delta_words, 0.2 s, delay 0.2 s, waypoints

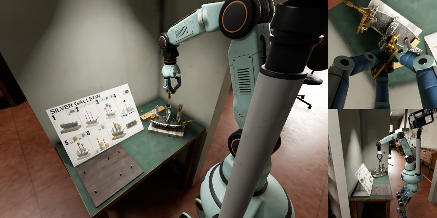R 61 423 731, 12 99 -5, -97 12 20, 5, tips 0 -8 146, 11 6 146, -9 5 146. Base. Camera 705, 3 60 80, 100 -5 0

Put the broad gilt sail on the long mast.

R left 3 down 31 away 2 tipaway 0 close 5t500509495i491495495m510492494 B500500500
